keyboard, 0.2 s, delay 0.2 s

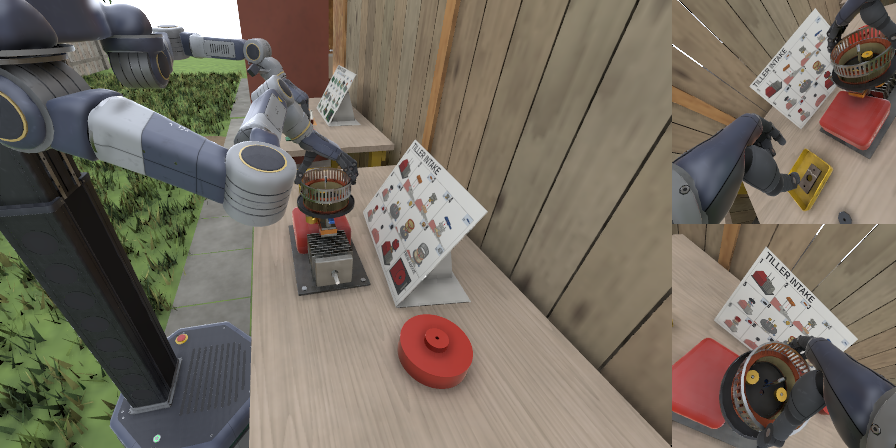R -22 341 708, 0 100 0, 98 0 21, 96, tips 15 -25 117, 22 119 116, 5 118 118, -12 114 119, -28 110 99. L -126 283 994, 0 100 0, -98 0 22, 30, tips 15 -16 125, 15 -78 125, 7 -44 74, -10 -40 66, -21 -39 60. Base. Camera 606, 1 56 83, 100 -1 0

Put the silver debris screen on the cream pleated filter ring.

R> f13 L> x1
